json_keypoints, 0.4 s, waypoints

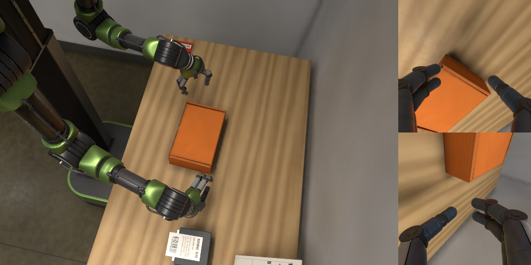R 547 -203 126, 32 76 -56, -14 63 77, 22, tips 0 -20 145, 12 19 147, -12 19 147. L 422 164 155, 13 0 -99, 85 52 11, 71, tips 0 45 146, 12 -44 147, -12 -44 147. Base. Camera 561 -511 1200, -7 42 -91, 98 22 2
{"right": {"points": [507.9, -294.9, 192.8, 549.7, -216.4, 109.6, 543.7, -190.4, 141.5], "thumb": [0.0, -20.1, 145.0], "index": [11.5, 18.6, 146.5], "middle": [-11.5, 18.6, 146.5]}, "left": {"points": [405.8, 163.9, 273.8, 460.5, 187.6, 160.1, 383.4, 140.2, 149.7], "thumb": [0.0, 44.6, 145.6], "index": [11.5, -43.7, 146.8], "middle": [-11.5, -43.7, 147.0]}, "base": [0.0, 0.0, 0.000]}

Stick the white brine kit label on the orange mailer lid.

{"right": {"points": [403.5, -388.4, 168.8, 482.6, -319.2, 107.4, 485.8, -301.9, 144.8], "thumb": [0.0, -19.3, 145.0], "index": [11.5, 17.8, 146.7], "middle": [-11.5, 19.0, 146.7]}, "left": {"points": [450.6, 238.9, 285.5, 486.3, 274.1, 165.7, 415.7, 204.1, 165.4], "thumb": [0.0, 48.7, 145.7], "index": [11.5, -48.1, 146.8], "middle": [-11.5, -47.2, 147.0]}, "base": [-0.1, 0.1, 0.000]}
